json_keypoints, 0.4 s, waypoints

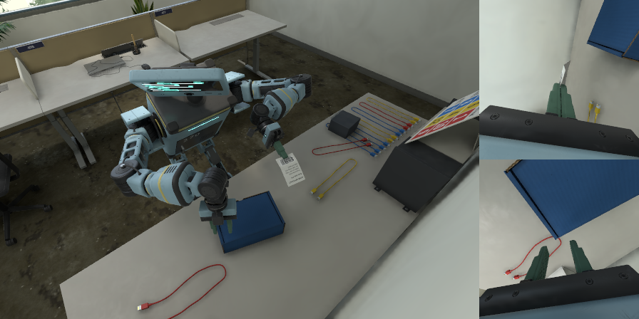R 653 -208 156, 19 -8 -98, 56 82 5, 40. L 575 131 226, 94 -17 -29, -29 5 -96, 0. Base. Camera 998 -352 912, -56 37 -74, 58 81 -4
{"right": {"points": [629.6, -199.2, 273.6, 636.2, -232.8, 154.7, 669.8, -183.7, 157.7]}, "left": {"points": [462.6, 151.5, 261.7, 572.6, 131.8, 216.9, 578.4, 130.8, 236.0]}, "base": [0.0, 0.0, 0.000]}

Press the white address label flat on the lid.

{"right": {"points": [631.5, -196.3, 273.9, 639.0, -229.8, 155.1, 672.6, -180.7, 158.4]}, "left": {"points": [468.3, 14.7, 217.8, 577.0, -13.5, 174.4, 582.4, -14.9, 193.6]}, "base": [0.1, 0.1, 0.000]}
